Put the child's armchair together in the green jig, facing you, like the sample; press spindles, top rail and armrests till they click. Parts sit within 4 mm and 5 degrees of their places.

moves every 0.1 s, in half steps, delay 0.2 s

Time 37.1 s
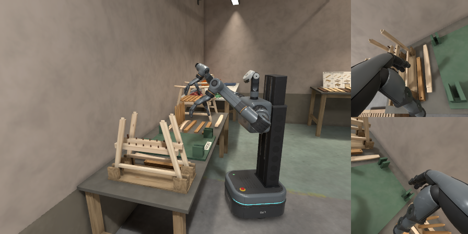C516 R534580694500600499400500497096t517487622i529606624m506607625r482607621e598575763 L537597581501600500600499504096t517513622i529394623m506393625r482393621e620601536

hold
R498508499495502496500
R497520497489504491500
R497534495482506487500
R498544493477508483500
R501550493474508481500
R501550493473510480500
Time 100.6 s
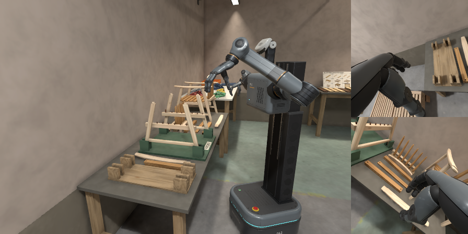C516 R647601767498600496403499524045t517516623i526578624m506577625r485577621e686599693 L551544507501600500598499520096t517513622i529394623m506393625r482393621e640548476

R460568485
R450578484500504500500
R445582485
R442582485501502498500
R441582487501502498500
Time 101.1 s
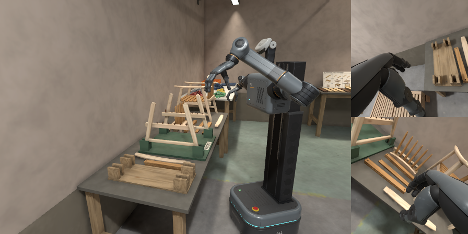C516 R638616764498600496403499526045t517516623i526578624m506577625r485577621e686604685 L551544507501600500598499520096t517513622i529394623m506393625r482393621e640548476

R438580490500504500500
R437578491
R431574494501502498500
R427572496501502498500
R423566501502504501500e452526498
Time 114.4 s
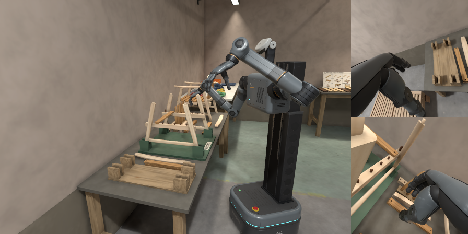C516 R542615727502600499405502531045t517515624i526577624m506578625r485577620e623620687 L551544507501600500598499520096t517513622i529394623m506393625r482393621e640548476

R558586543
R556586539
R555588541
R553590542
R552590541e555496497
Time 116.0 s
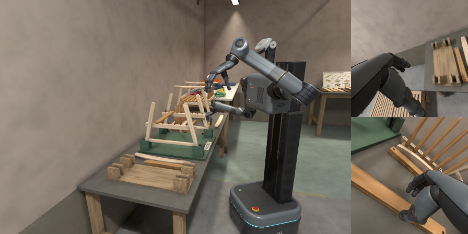C516 R575671753501600499405501532045t517515624i526577624m506578625r485577620e655622681 L551544507501600500598499520096t517513622i529394623m506393625r482393621e640548476

R500532500498500499500
R501538498
R500536500
R500522500
hold
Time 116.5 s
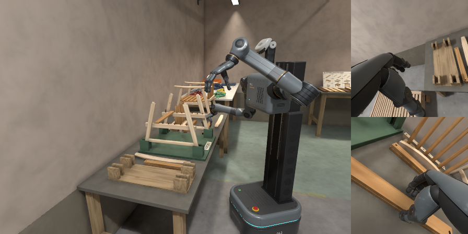C516 R575677753502600498405502532045t517515624i526577624m506578625r485577620e654623680 L551544507501600500598499520096t517513622i529394623m506393625r482393621e640548476

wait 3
Rt500506500i500495500m500495500r500496501
hold
Rt500506500m500495500r500496500
Rt500505500i500496500m500495500r500495500
Rt500499500i500496500m500495500r500494500
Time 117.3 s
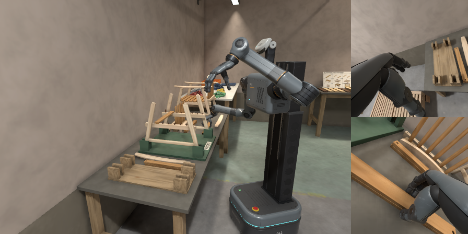C516 R575679753501600498405502532038t517519624i526574624m506574625r485575621e653623680 L551544507501600500598499520096t517513622i529394623m506393625r482393621e640548476

Ri500496500m500499500
Rt500505499i500499500m500499499r500499500
Rt501513498i500498499m500499499r500499500
Rt501519496i500495498m500496498r500498499
hold
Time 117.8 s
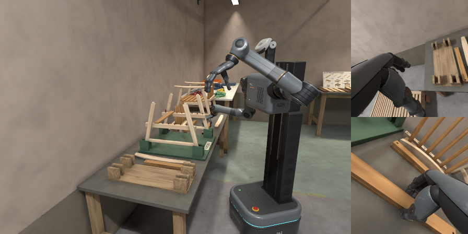C516 R575679753501600498405502532034t517519624i526570625m506570625r485569621e653623680 L551544507501600500598499520096t517513622i529394623m506393625r482393621e640548476

R500488500i499492499m500494499
R500466500
R496440499
R487420494
R478408489
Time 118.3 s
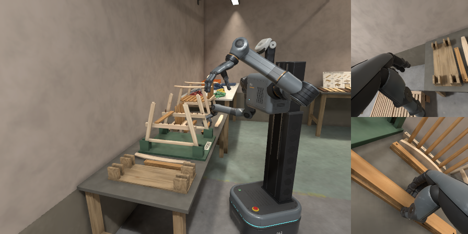C516 R575676753502600498405502532031t517523623i526571625m506570625r485570621e654623680 L551544507501600500598499520096t517513622i529394623m506393625r482393621e640548476

R468402486e483498514
R459400484
R455404483
R453404481
R451406480
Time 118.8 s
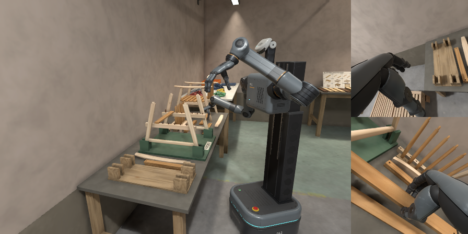C516 R568652750502600498405502532031t517523623i526571625m506570625r485570621e652622684 L551544507501600500598499520096t517513622i529394623m506393625r482393621e640548476

R450408479
R446408478
R442414472
R440424462
R440434450
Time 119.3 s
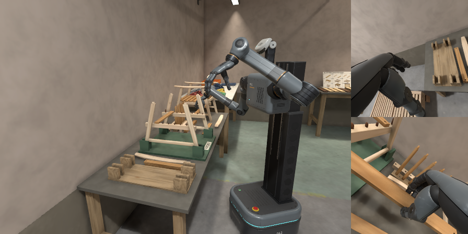C516 R554626745502600498405502532031t517523623i526571625m506570625r485570621e640618693 L551544507501600500598499520096t517513622i529394623m506393625r482393621e640548476

R441444437499500502500
R440454426
R441462418
R442466414
R443472413
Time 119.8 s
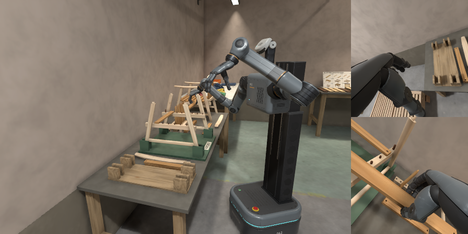C516 R538610731502600498405502532031t517523623i526571625m506570625r485570621e626614697 L551544507501600500598499520096t517513622i529394623m506393625r482393621e640548476

R445478414
R442482414
R440488413
R439494411
R437504413
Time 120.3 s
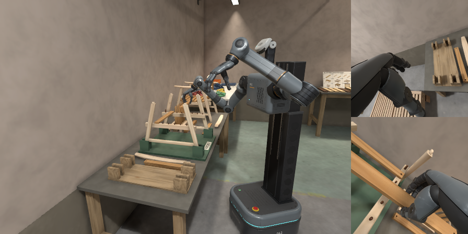C516 R522603707502600499405502532031t517523623i526571625m506570625r485570621e612612694 L551544507501600500598499520096t517513622i529394623m506393625r482393621e640548476

R438512416
R435520419
R430528425
R429534432
R428538439
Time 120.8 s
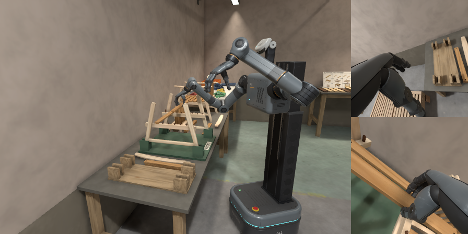C516 R505605684502600499405502533031t517523623i526571625m506570625r485570621e599610686 L551544507501600500598499520096t517513622i529394623m506393625r482393621e640548476

R433538452
R443534465
R463524479
R484510491
hold
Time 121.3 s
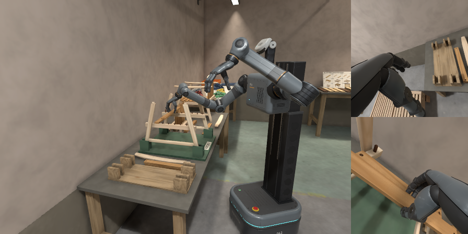C516 R487614670502600500405502533031t517523623i526571625m506570625r485570621e588606677 L551544507501600500598499520096t517513622i529394623m506393625r482393621e640548476

hold
hold
hold
R500508503499498502500
R502518504499496504500t500515497r500498499
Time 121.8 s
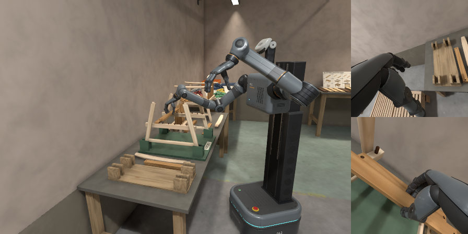C516 R485616668502600500405502532031t517523623i526571625m506570625r485570621e587605676 L551544507501600500598499520096t517513622i529394623m506393625r482393621e640548476

R503524503
R503522500499498502500
R501514498
R500504500
hold
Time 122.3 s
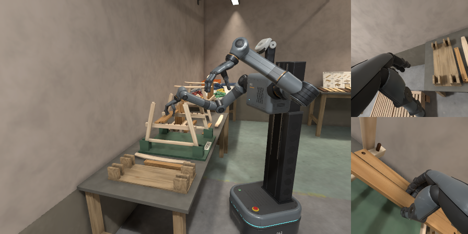C516 R485620669500600499405500530031t517523623i526570625m506570625r485570621e590608677 L551544507501600500598499520096t517513622i529394623m506393625r482393621e640548476

hold
Rt500508499i500496499m500498499r500499500
Rt500501500i500501500m500500501r500501500
Rt500499500m500501500
Rt500499500i500502500m500502500r500502500
Rt500499500i500502500m500503500r500503500
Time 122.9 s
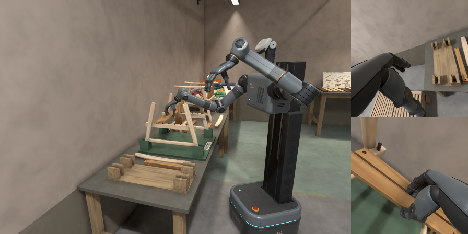C516 R485621669499600499405500530033t517521624i526571625m506570625r485570621e590608677 L551544507501600500598499520096t517513622i529394623m506393625r482393621e640548476

Rt500498500i500503500m500504500r500503500
Rt500496500i501507500m500509501r499506500
Ri501508500m500510501
Ri501509500m500511501
R496504502m500510501
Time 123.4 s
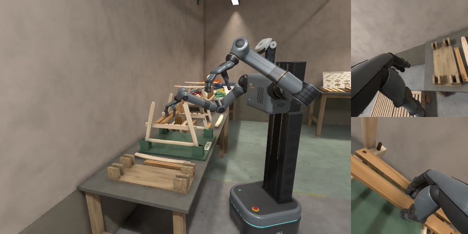C516 R485621669500600498405500530038t516518624i526573624m506572624r485575621e590608677 L551544507501600500598499520096t517513622i529394623m506393625r482393621e640548476

Ri501508501m500510501
Rm500511501
Ri501508501
Ri501508500m500512501
R495496503i501508500
R498480506m500508502
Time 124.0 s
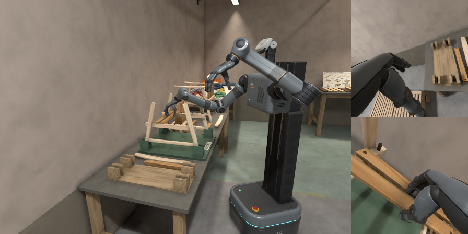C516 R486620668499600498405500530044t516516624i526576625m506578624r485578621e591608677 L552544507500600500598500520096t517513622i529394623m506393625r482393621e640548476

R507470514
R523468522i500497500m500495500
R540468536i499494500m500492499
R552468550
R562468560m500496500
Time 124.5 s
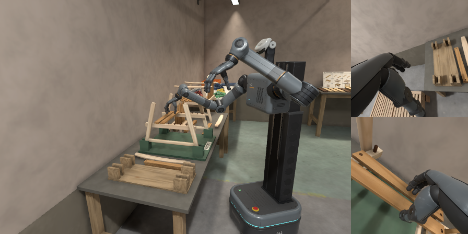C516 R489614672500600498405500530050t516516624i527582625m506583625r485578621e591607678 L551544507501600500598499520096t517513622i529394623m506393625r482393621e640548476

R568468568
R571470573
R571472573
R573476575501502498500
R572482576
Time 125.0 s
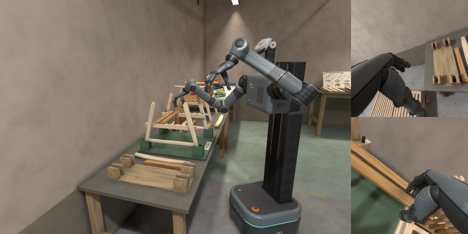C516 R506606690499600498405500530045t516516624i526578625m506578625r485578621e601610687 L551544507501600500598499520096t517513622i529394623m506393625r482393621e640548476

R571488581
R568496584
R564510583
R558524583
R552540581501502498500
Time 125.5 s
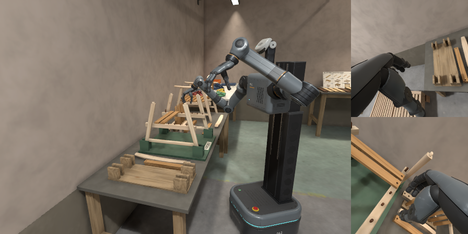C516 R525603711499600498405500531045t516516624i526578625m506578625r485578621e614613694 L551544507501600500598499520096t517513622i529394623m506393625r482393621e640548476

R549554575
R548566567
R552572560501500498500
R554576551
R556578542501502498500
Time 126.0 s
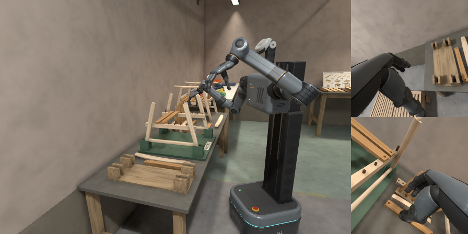C516 R539616731500600498405501531045t516516624i526578625m506578625r485578621e629616696 L551544507501600500598499520096t517513622i529394623m506393625r482393621e640548476

R557582535
R557584532
R555586534
R553586534
R552586531
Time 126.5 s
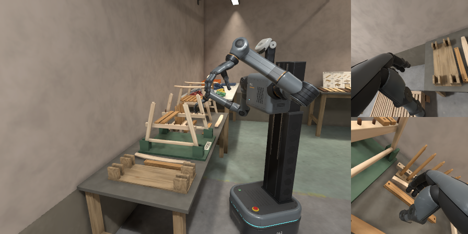C516 R554638741501600498405501532045t516516624i526578625m506578625r485578621e645620690 L551544507501600500598499520096t517513622i529394623m506393625r482393621e640548476

R552586531
R552586531
R548584530
R543576526
R534564521
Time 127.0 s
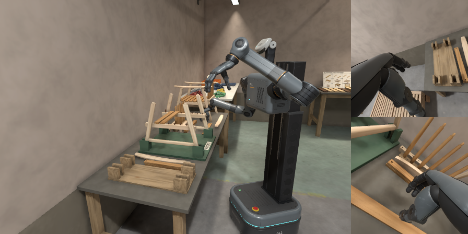C516 R568662750501600498405501532045t516516624i526578625m506578625r485578621e655621684 L551544507501600500598499520096t517513622i529394623m506393625r482393621e640548476

R524542512501500498500
R512518505
hold
hold
hold
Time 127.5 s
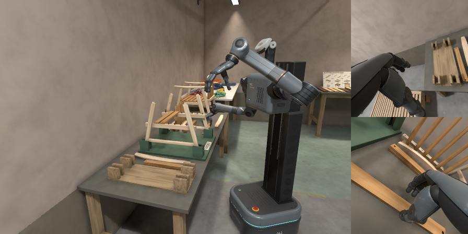C516 R575674754501600498405502532045t516516624i526578625m506578625r485578621e658620683 L551544507501600500598499520096t517513622i529394623m506393625r482393621e640548476

hold
hold
R499498502
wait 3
R500518497500502500500
R500536497
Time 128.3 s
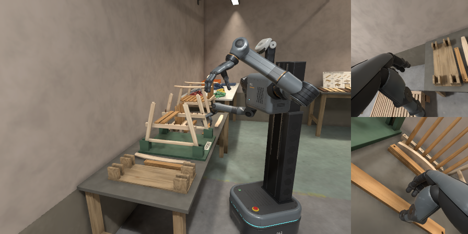C516 R575674754501600498405502532045t516516624i526578625m506578625r485578621e657620684 L551544507501600500598499520096t517513622i529394623m506393625r482393621e640548476

R501542498500502500500
R500538500
R500524500
hold
hold
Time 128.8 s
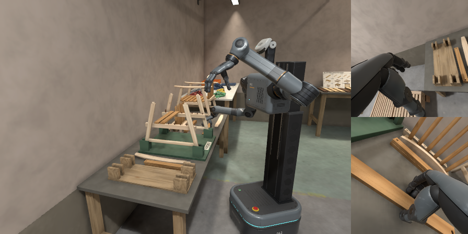C516 R575682753501600498406502533046t516515624i526578625m506578625r485578621e656621683 L551544507501600500598499520096t517513622i529394623m506393625r482393621e640548476

hold
Rt500503500i500497500m500497500r500498500
Rt500505500i500495500m500495500r500495500
Rm500495500
Rt500505500i500495500m500495500r500495500
Rt500506500i500495500m500495500r500495500
Ri500495500m500495500
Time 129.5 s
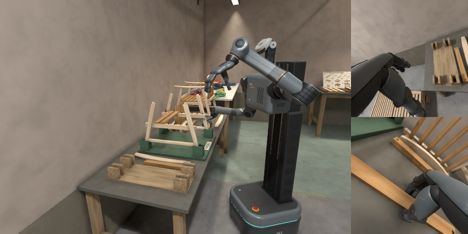C516 R575682753501600498406502533040t517517624i526574625m506573625r485574621e656621683 L551544507501600500598499520096t517513622i529394623m506393625r482393621e640548476

Rt500506500i500495500m500494500r500496500
Rt500502500i500495500m500499500r500496500
Rt501507498i500498499m500499499r501494500
Rt501513498i500496499m500498499
Rt502520496i500494498m500496498r500498500
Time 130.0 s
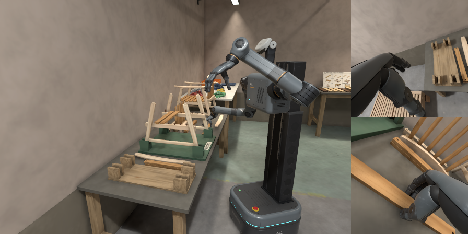C516 R575682753501600498406502533033t516518624i525568625m506568625r486568621e656621683 L551544507501600500598499520096t517513622i529394623m506393625r482393621e640548476

Ri499493498r500498499
R500500500t501520496i499492498m500495499r500497499
R500480500
R498456499r500497499
R493430496m500495498e506498500
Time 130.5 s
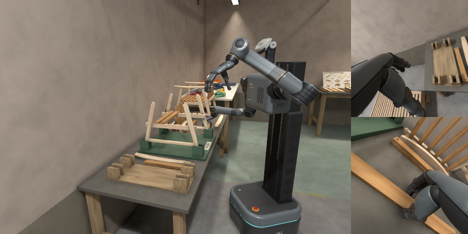C516 R575682753501600498406502533031t517520624i525568624m506568625r486567621e656621683 L551544507501600500598499520096t517513622i529394623m506393625r482393621e640548476

R487414494
R475404489
R469402487
R463400485
R460402482
